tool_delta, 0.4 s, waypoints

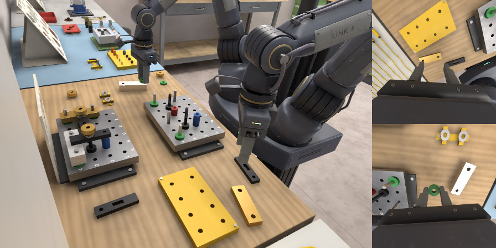R -125 445 919, -1 100 0, -59 -1 81, 28. L 155 367 445, 0 100 0, 11 0 99, 50. Base. Camera 540, 5 57 82, 100 -8 0

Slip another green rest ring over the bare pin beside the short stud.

R442369479501499497472 L500500500500500500500 B500500500
